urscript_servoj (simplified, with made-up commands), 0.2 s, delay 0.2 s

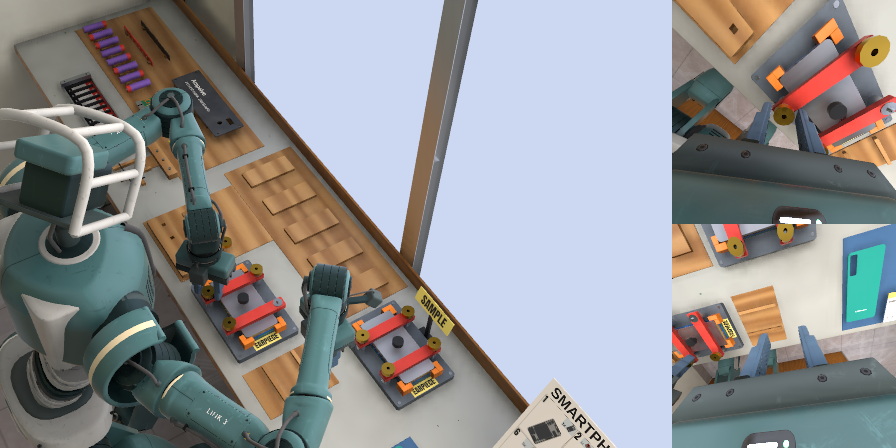R joints 123 73 -105 122 -73 99 -130, 353 -311 173, 0 -1 -100, -1 -100 1, 40. L joints 91 15 -94 124 89 -86 147, 272 -1 49, 0 0 -100, 61 -80 0, 34. Torso joints 370. Base. Camera -154 -991 1545, 39 51 -77, 84 -55 5
right: servoj([2.1533, 1.2738, -1.8353, 2.1250, -1.2791, 1.7351, -2.2771])
right: rq_move(161)
left: servoj([1.5935, 0.2532, -1.6372, 2.1694, 1.5595, -1.5094, 2.5663])
left: rq_move(175)
set_torso([0.370])
set_base([0.000, 0.000, 0.0000])

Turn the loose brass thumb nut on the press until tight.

right: servoj([2.1534, 1.2747, -1.8350, 2.1253, -1.2789, 1.7354, -2.2772])
left: servoj([1.5873, 0.2554, -1.6319, 2.1731, 1.5560, -1.5149, 2.8819])
left: rq_move(201)
set_base([0.000, 0.000, 0.0001])
